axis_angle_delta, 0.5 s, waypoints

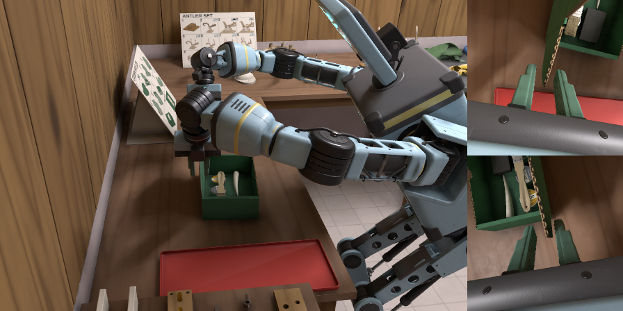R 658 -130 172, -3 57 -82, 100 5 -1, 24. L 647 213 194, 1 -28 -96, -100 -6 1, 24. Base. Camera 550 1204 791, 1 -87 -49, -100 -1 1

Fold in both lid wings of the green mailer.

right position: -0.1 0.2 -0.4; rotation: 0.80 -0.59 0.00 0.5; gripper: 0.0
left position: 0.0 -0.1 -0.4; rotation: -0.99 0.08 0.09 0.1; gripper: 0.0
